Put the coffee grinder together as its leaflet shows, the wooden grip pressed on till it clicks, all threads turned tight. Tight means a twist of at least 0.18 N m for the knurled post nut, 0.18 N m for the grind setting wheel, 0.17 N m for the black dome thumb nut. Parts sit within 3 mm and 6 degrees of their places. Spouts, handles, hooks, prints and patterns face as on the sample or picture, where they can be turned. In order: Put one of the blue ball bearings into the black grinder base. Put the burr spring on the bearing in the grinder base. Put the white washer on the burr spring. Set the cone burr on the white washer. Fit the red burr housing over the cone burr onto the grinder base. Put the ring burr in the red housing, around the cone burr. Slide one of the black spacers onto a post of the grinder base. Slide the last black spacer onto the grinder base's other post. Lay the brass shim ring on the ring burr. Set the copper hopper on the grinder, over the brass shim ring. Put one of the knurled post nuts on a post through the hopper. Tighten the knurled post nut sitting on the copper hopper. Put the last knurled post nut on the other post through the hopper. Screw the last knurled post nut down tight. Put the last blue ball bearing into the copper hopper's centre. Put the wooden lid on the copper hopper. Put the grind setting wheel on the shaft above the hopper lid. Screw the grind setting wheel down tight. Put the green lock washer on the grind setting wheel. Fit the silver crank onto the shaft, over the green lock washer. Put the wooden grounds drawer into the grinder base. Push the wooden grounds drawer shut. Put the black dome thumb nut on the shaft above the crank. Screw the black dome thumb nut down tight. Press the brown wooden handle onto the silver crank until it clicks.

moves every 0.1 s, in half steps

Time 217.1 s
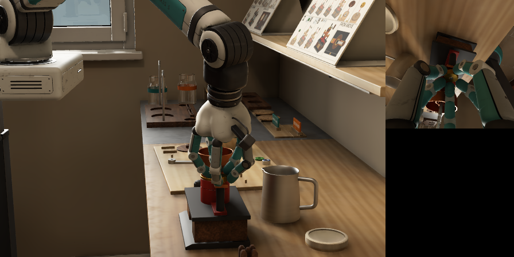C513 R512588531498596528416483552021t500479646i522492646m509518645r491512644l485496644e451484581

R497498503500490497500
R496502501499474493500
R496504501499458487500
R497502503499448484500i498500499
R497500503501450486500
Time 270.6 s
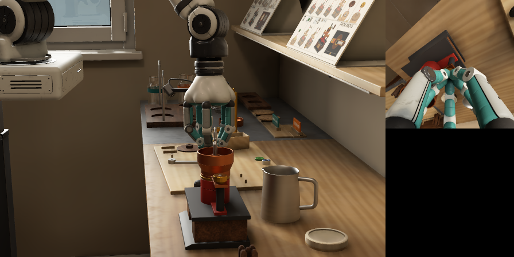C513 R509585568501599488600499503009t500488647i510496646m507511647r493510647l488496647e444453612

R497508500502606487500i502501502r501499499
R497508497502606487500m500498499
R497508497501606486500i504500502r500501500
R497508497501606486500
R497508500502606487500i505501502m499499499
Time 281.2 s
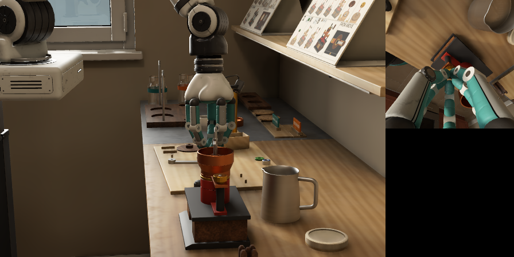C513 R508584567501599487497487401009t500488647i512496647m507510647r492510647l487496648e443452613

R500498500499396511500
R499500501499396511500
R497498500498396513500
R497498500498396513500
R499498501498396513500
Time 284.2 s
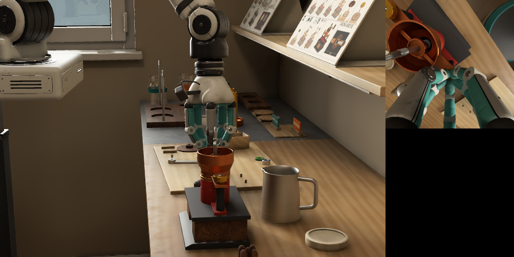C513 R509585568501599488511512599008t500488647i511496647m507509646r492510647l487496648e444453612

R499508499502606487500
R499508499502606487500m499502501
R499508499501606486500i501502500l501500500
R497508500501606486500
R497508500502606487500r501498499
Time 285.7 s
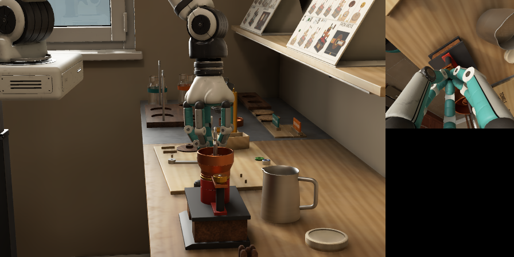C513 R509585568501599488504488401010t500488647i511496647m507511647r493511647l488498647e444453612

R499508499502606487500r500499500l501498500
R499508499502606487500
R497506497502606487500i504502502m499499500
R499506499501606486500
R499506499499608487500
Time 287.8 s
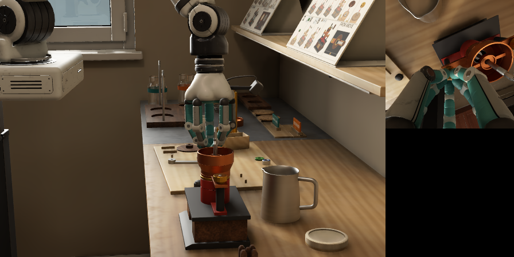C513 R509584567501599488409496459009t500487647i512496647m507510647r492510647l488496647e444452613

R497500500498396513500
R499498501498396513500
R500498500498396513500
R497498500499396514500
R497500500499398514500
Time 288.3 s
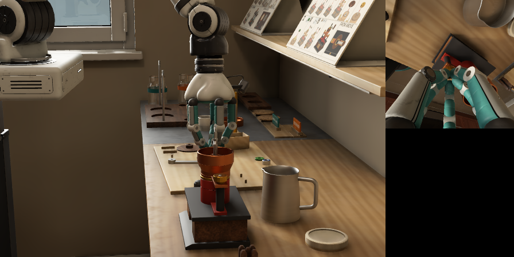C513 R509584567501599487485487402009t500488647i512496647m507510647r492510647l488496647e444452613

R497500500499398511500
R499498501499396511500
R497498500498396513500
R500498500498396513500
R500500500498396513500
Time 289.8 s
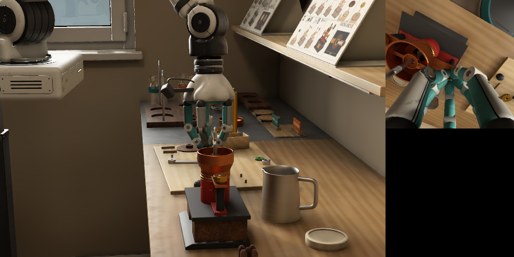C513 R509584567501599488530511595009t500488647i512496647m507510647r492510647l488496647e444452613

R497498500498398513500
R499500499498398513500
R499500501498396513500
R499498501498400513500
R497498500498420510500
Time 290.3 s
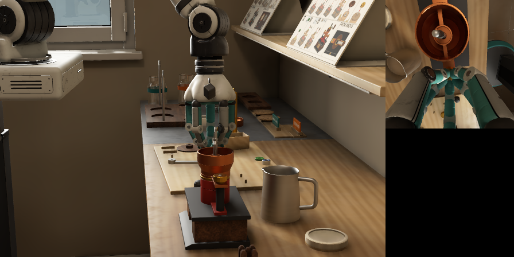C513 R509584567501599488437510577009t500488647i512496647m507510647r492510647l488496647e444452613

R497500500500442506500
R497508500500470503500
R497514500500496500500
R499510501500524497500
R497508500500550494500
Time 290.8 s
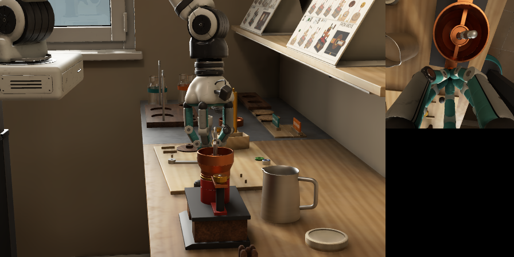C513 R509586568501599488423509563009t500488647i512496647m508510647r493510647l489497646e444453612

R499508499502578490500
R499508499502598487500
R499508499502606487500m498501500
R499508499502606487500l498497502
R499508499502606487500l497496502
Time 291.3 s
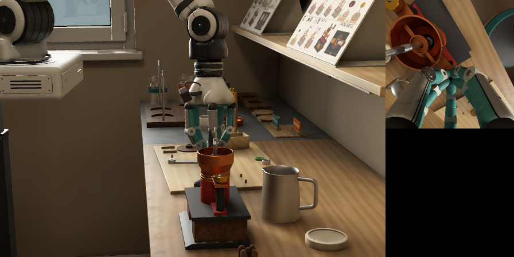C513 R508586568501599489499512599009t500488647i513495647m508510647r495512647l491499645e444453612

R500506497502608487500i498502499l496495502
R499508499502608487500i497502499r498496499
R499508499502606487500
R499508499502606487500r497495499l500499501
R497508497501604489500
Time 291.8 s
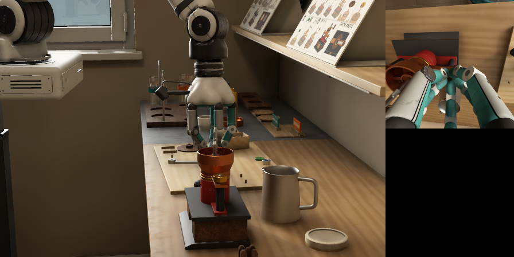C513 R509586568501599489584505554011t500487647i511494647m508510647r494513648l488496647e445453612

R497508497501602489500i499504499m498500500r497493498
R499510499502602487500i499505499m497500500r499493498l500499500
R497510497502604487500
R496510498502604487500i499506499m496501499r501493497
R496512498502602487500l501497500
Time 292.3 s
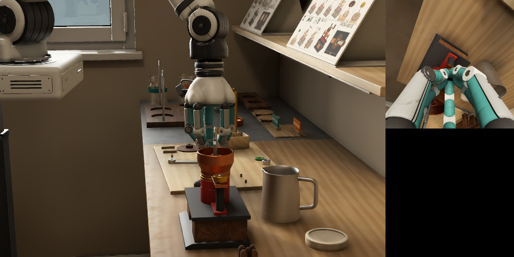C513 R509586568501599488593494463010t500488647i512495647m509510647r491511648l488498647e445453612

R496512498502602487500m495500499
R497512500502604487500i498506499r501496498
R497512500502604487500i498507499m496498498r501499499
R497512500502602487500l501495501
R497514500501588489500m496497497
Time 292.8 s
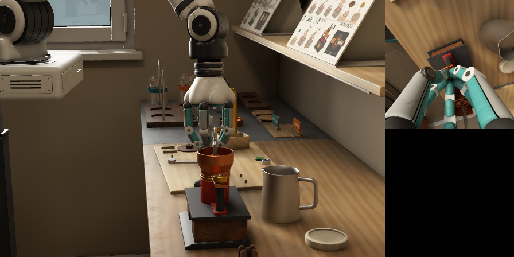C513 R509586567502599488523488404010t500488647i512495647m507512648r492512647l488500646e444453612

R497514500500570492500i497506498m496497497r501498499l501493501
R497514500502544496500m500499499
R497514500501520499500t500499500i496507497m501500501l500492502
Rm501500501l500491502
Ri496507497r501496499l500490503
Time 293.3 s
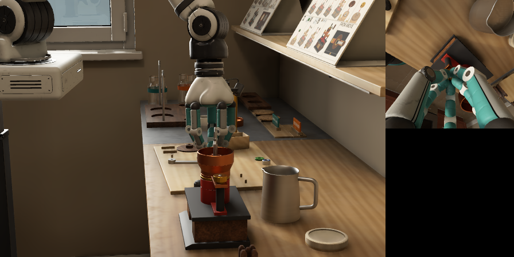C513 R509586568501599487489488401010t500488647i513495648m507510647r492513648l490500645e445453612

Rr501495499l500489503
R497504500i496508496r501494498l499488503
R499492499499500501500m500501500r500496498l498487503
R497488500491486502500t500496500i499506496m503503500r498500499l493486503
R497488503483468502500t500494499i504499498m505506500r496506499l490493501
R497492503480460505500t500493499i509495501m506506500r495508500l491499499
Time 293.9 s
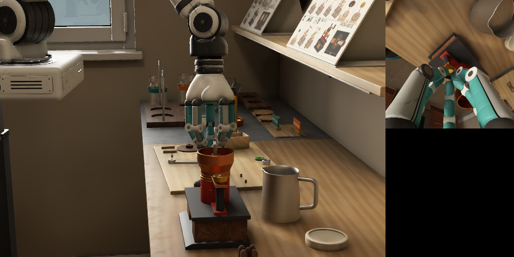C513 R509584567502598481501481402016t500483647i513500645m508514647r491512647l485488648e443452614

R497496503481462506500i508494502l493505499
R499498501486476505500t500497500i505495502m503503500
Rl498503500
hold
hold
hold
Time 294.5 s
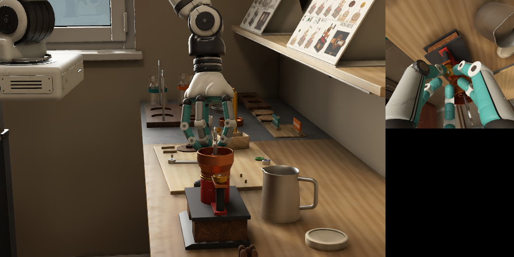C513 R509584567503596472520472406029t500477646i521493647m513518647r487518647l478493647e443451617

Ri501500500
hold
R496500498
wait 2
R499510501501496501500
R500520500501494501500
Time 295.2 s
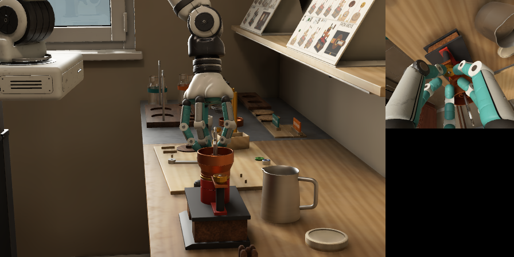C513 R508585567502596472521472406029t500477646i521493647m513518647r487518647l478493647e444451616

R500522500501494501500
R500516500
R499508499500498500500
hold
hold
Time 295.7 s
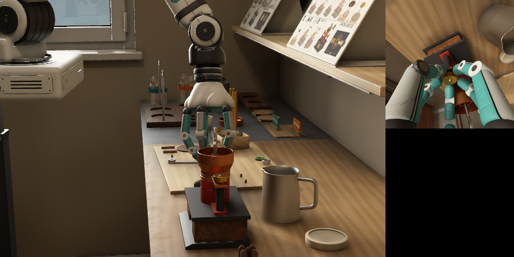C513 R509589567502596473525473407029t500477646i521493647m513518647r487518647l478493647e446453615

Rt500502500i498500500m499498500r501498500l503500500
R499498501t500505500i495501500m497496500r503496500l506501500
Rm497496500r503496500l506502500
Rt500501500i494502500m496495500r504495500l506502500
Rt500505497i493502496m496494496r505494496l507502496
Rt500513492i482506488m489485488r512484488l518506488
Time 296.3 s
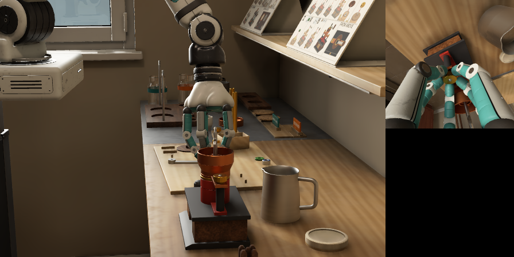C513 R509588567502596473525473407023t500480647i518494648m512516648r489515648l482494648e446453615

Rt500520488i473509480m483477480r517476479l528509479
Rt500521487i471509478m481475478r519475477l529510477
Ri471509479r519476479l529509479
Rt500520488m481476479
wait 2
R499496501499502499500
R499496501500512497500
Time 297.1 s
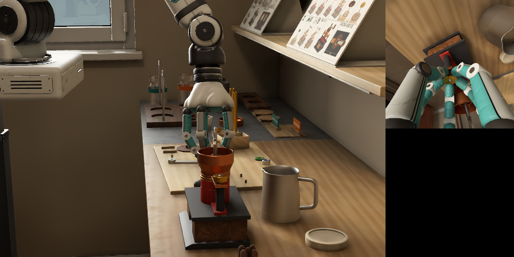C513 R509589567503596473524473407020t500482645i517495646m511514646r489514646l484495646e446453615

R499498501502522493500
R499498501500526492500
R499496501500526492500
R499498501500526492500m478478479r516475479l529505479
R497498500500526492500
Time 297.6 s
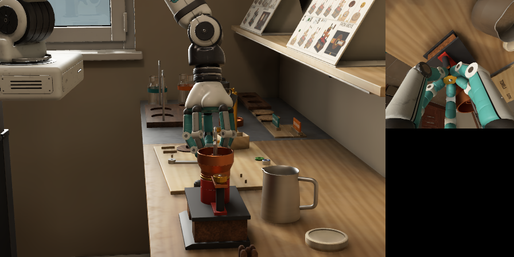C513 R509589567503596473500473404019t500483645i516492646m514512646r492516646l483498646e446453615

R499498501502526493500i473514479m477480479r514473479l530502479
R499498501500526494500
R497498500499516496500i475516480m475481480r512472480l531499479
Ri475517479m478486484r510474482l532499478
Rr508475483l533498478
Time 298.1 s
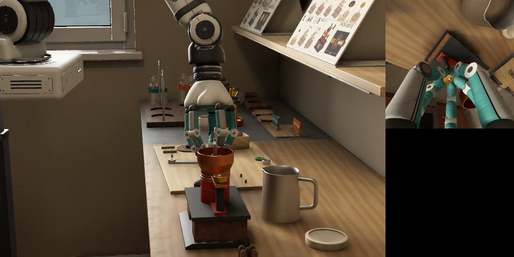C513 R509588567503596472483473405015t500483645i515491646m511510644r495514644l483498646e446453616

hold
Rt500515492i479510486m486487489r509482489l525503485
Rt500504498i493502497m495495496r503493496l506505497
R495504497t500498500i502496502m503498499r502499499l497504501
Rt500498500i503496502m503499499r501500499l496504501
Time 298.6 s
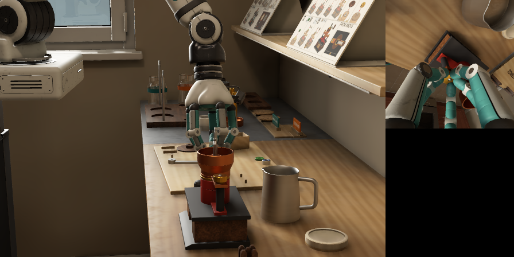C513 R509588568503596472483473405016t500483645i514495644m509512645r493515645l486488646e446452616

Rt500498500i503496502m503499499
Rt500498500i502497501m502500500r500501499l497503500
Ri501498500m502501500l498503500
Rt500499500r499502500l497504499
Rt500499500i501499500m503503501r498503501l497505499
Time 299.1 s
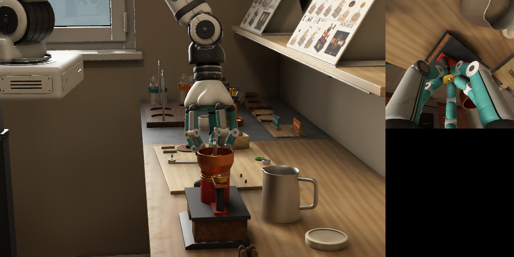C513 R509588567503596472483473405018t500480645i517490646m512511643r494515643l481493647e446453616

R497502500501496501500i501500500l497506499
R497502500501474507500r498503501l499502500
R496500498499450514500m501502501r498502501
R497500500498446515500
R497500500498456513500t500499501i501503500m499505502r495500502l501497500
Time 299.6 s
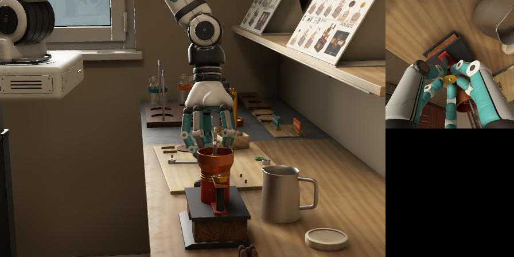C513 R509589567503596473513473405025t500479645i519490646m514514645r491518645l479496646e446453615

R497500500500476508500t500498501i497504501m497501502r497497502l505498501
Rt500498501r499497501
Ri501501500m497497500r502496500l505501500
Ri498502498m499499499r501499499l502500499
Rt500509496i486506492m492489493r508489493l513504492
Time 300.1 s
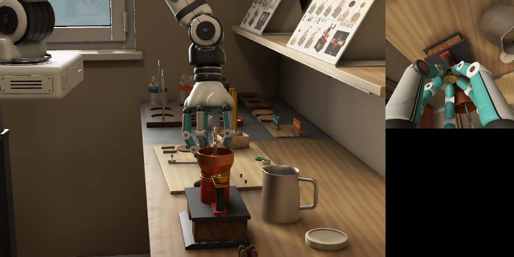C513 R508589567502596473524473407026t500477646i519493647m512516647r488516647l482494647e446453615

Rt500517491i474509484m485480485r514480485l524508484
Rt500521487i468511477m481474478r518475478l530510477
R499498501t500518489i468511477
Ri469512477r517477480
Rt500516490m486479483r516481484l530511477
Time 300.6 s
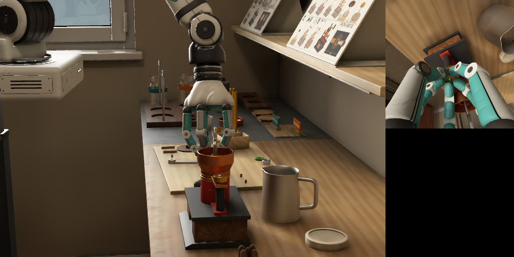C513 R509588567502596472524473407015t500484644i515491646m508513644r491512644l484494646e446453615

Ri472514478m487478483r516480483
R499502499501502499500i472515478
R499502499502512496500
R499502499502522493500
R499504499502526493500
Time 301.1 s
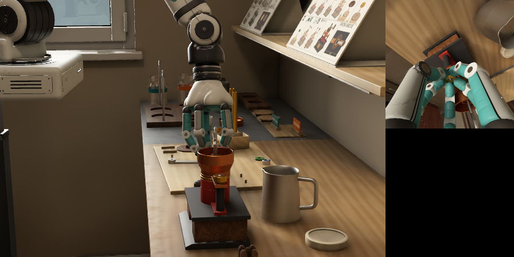C513 R508588567503596472513472405015t500484643i515491646m510512644r492513644l484496646e445452616

R499504499502528493500i472516478m486478482l530508477
R500504497503528492500i472518478r513478483
R500504497503528492500i473519477m484478481r512478482l530506477
R500504497503530492500m483479481r511477482l531504477
R500504497503528495500i474521477r509476483l531502477
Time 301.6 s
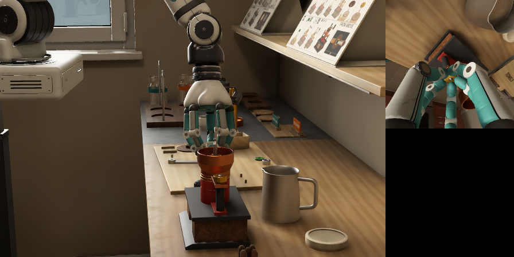C513 R508588567503596472486473405015t500484643i513488645m512511645r495514644l484499645e445452616

R500504497502516496500t500515491i475523477m481480481l532501477
hold
Ri476525477m480481481r507474482l532499476
R500504497503502500500
Ri476526476r506474482l533498476
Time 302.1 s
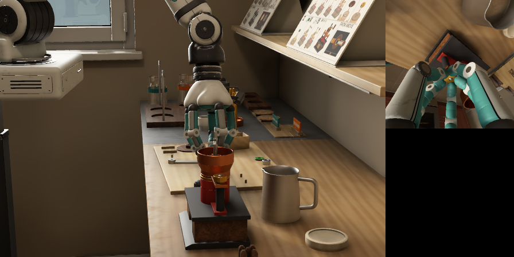C513 R508588567502596472482473405015t500484643i513489645m512511645r495514644l484498645e446453616

Rt500514491i476527476m480482481r506473482l532497477
R499500499500500500500
Ri477529476m479482481r505473482l533496477
hold
Rt500514492i477529476r504472482l533495477
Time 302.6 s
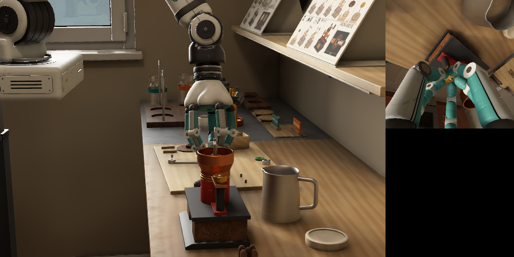C513 R509588568502596471484472405015t500486642i513491645m511512645r494515645l489489644e446452616

R497498500500500500500m479482481r503471482l533499476
R495500497t500513492i475511481m483478480r514475480l523519481
hold
hold
Rl525517479
Rt500507495i478504485m487480483r514478482l521516482
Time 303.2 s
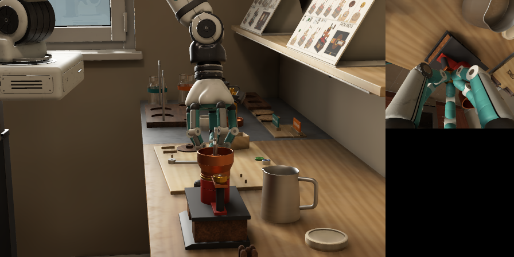C513 R509587568503596472484472405013t500489641i513499644m508513645r491515646l488487645e445452616

Rt500499500i491500494m495491492r506489491l509511492
Rt500490505i505495502m503503500r497501499l494505500
Rt500487506i510494503m506507502r494505501l489503502
Rt500486506i511493504m507508503r494506502l488504503
Rt500492503i510494503m504505502r496505502l492503502
Rt500499501i505497502r499502501l497502501
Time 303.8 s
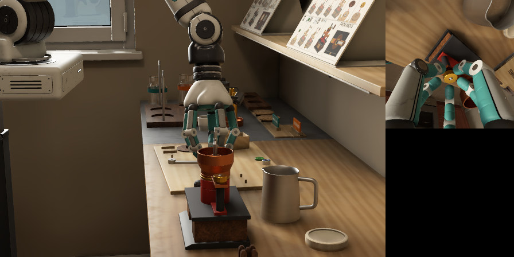C513 R508588567502596471484472405032t500474647i523492647m514517646r486519646l477492647e445452616

Ri501500500l500501500
Ri498501500m501503501
hold
Rt500502500m500502501r500499500l501500500
R499500499503486503500t500502499i498501499m499500500r501498499l502500499
R499502496502460511500m500501501r501498500l502500500
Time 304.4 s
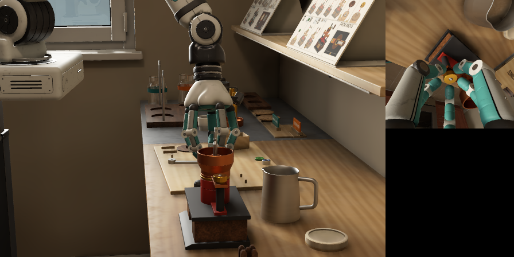C513 R509588567502596472488473405031t500477647i523492647m514519647r486519647l477493647e446452616

R497502497501446516500m499500500r501499500
R499500501499448514500m500499500
R499500501498462510500t500503501i497501501m498496500r502497500l503501500
R500500500500478506500t500504501i496502501m497495500r503496500l505502500
R497500500500488503500t500505500i495502500m496495500r503496500l506502500
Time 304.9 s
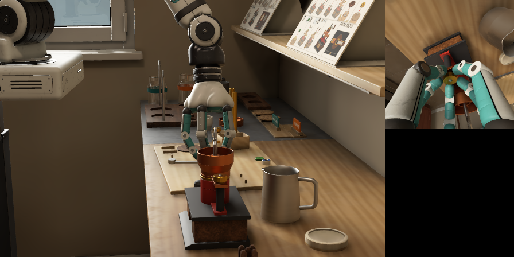C513 R509589567503596473529473408025t500480647i520493647m512516647r488517647l480494647e446453615

R497498500500492503500t500502499i494502499m499499499r501499499l506502499
Rt500507497i491503496m494492495r505493496l509503496
R497500500500498500500t500517491i478507486m485479485r514481486l522507486
R497498500500506497500t500525484i467510474m479470473r521472475l533511474
R497498500500518494500t500526482i464511471m478468470r522470472l535512471
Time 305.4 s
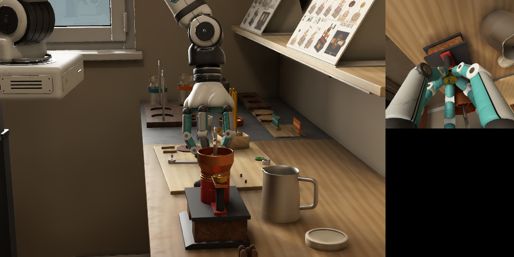C513 R509589567503596473531474409020t500483646i518495647m511515647r490515646l484494647e446453615

R499498499499526493500l533513472
R499498499500528492500
R500498500500530492500r518469473l533510473
R500496500500532492500
R500496500500530492500t500524484i466515471m473471469r515467473l533507474
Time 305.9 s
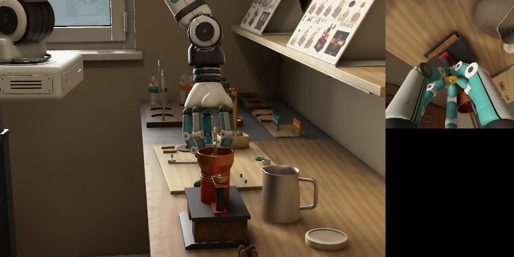C513 R508589567502596473503473404020t500484646i516491647m515513647r494517646l485498645e446453615

R500496500499530490500i467517471m472472470r513466473l533505475
R501496499499530490500i468519471m471473470l532504475
R500498497500530492500i471521473m470473469r510464473l533502475
R496502498500524494500i476524477m473477474r507466476l537501472
R496504498502518496500i478525477m474479475r506465475l539499470
